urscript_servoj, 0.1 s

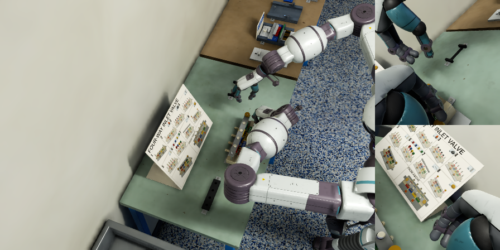R joints 128 66 -118 115 72 -42 30, 688 -274 172, 4 0 -100, 89 46 3, 34, tips 21 30 153, 34 85 154, 9 85 154. L joints 110 16 -104 119 42 -74 91, 558 -189 110, 4 -4 -100, -92 40 -5, 15, tips 22 -40 153, 33 -73 154, 8 -77 154. Torso joints 503. Base. Camera 335 975 1772, 28 -50 -82, -91 -40 -7
servoj([2.2385, 1.1553, -2.0515, 2.0117, 1.2647, -0.7363, 0.5194]) # right
rq_move(182) # right
set_thumb([0.021, 0.030, 0.153]) # right
set_index([0.034, 0.085, 0.154]) # right
set_middle([0.009, 0.085, 0.154]) # right
servoj([1.9142, 0.2818, -1.8108, 2.0787, 0.7350, -1.2883, 1.5851]) # left
rq_move(223) # left
set_thumb([0.022, -0.040, 0.153]) # left
set_index([0.033, -0.073, 0.154]) # left
set_middle([0.008, -0.077, 0.154]) # left
set_torso([0.503])
set_base([0.000, 0.000, 0.0000])

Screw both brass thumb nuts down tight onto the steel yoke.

servoj([2.2057, 1.1447, -2.0577, 2.0732, 1.1897, -0.7065, 0.5770]) # right
rq_move(183) # right
servoj([1.9298, 0.3616, -1.8045, 2.1197, 0.7553, -1.3612, 1.6488]) # left
rq_move(254) # left
set_thumb([0.023, -0.057, 0.148]) # left
set_index([0.032, -0.066, 0.152]) # left
set_middle([0.008, -0.067, 0.151]) # left
